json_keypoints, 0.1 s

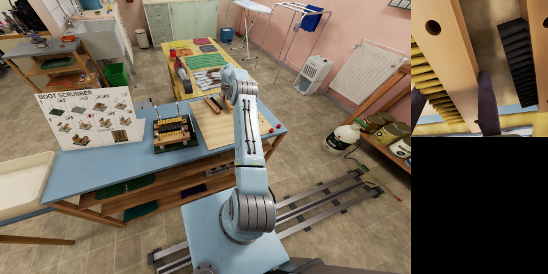R 726 -220 60, 0 0 -100, 0 100 0, 59. Base. Head -19 52. Camera 12 160 665, 59 -20 -78, -32 -95 0
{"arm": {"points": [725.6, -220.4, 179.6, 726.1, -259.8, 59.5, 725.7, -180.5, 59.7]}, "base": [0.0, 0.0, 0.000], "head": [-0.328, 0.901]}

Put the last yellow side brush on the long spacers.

{"arm": {"points": [725.1, -196.9, 218.6, 722.2, -231.3, 98.6, 728.6, -162.2, 98.7]}, "base": [0.0, 0.1, 0.000]}
